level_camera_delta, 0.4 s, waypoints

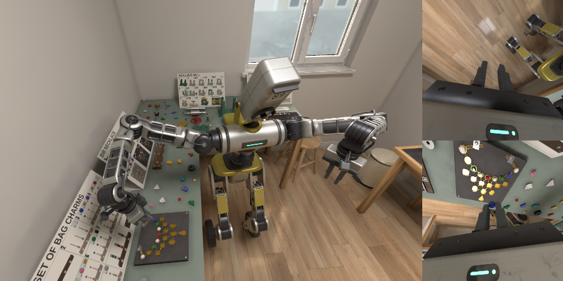R -252 695 400, 28 94 21, -59 0 80, 14. L 442 560 469, -1 100 0, -66 -1 75, 24. Base. Camera 877, -1 63 78, 100 1 0

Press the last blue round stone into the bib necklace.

R483552488500482501486 L500500500 B500500500
